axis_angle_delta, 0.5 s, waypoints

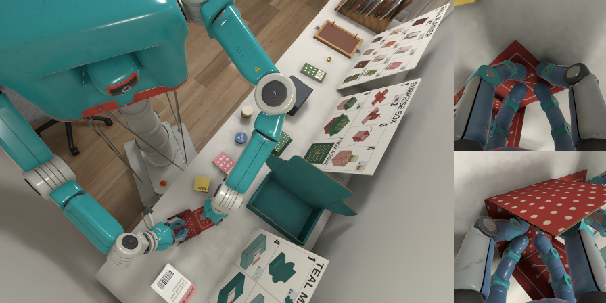R 509 6 20, -3 64 -77, 73 54 42, 13, tips 0 -12 122, 13 0 123, 0 14 123, -12 0 122. L 504 114 18, 2 -25 -97, -4 97 -25, 18, tips 0 17 124, 15 0 123, 0 -14 123, -14 0 123. Base. Camera 575 76 856, -29 21 -93, 41 91 8

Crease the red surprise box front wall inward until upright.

right position: -0.2 0.1 -0.6; rotation: 0.65 0.75 0.05 0.5; gripper: 2.0; thumb: 0.0 -0.8 0.4; index: 0.0 0.0 0.0; middle: 0.0 0.0 0.0; ring: -0.6 0.0 0.3
left position: 0.0 0.0 2.5; rotation: -1.00 -0.03 -0.02 21.2; gripper: 0.3; thumb: 0.0 -0.7 -0.3; index: 0.1 0.0 0.1; middle: 0.0 0.0 0.0; ring: 0.0 0.0 0.0
base: 0.0 0.0 0.0
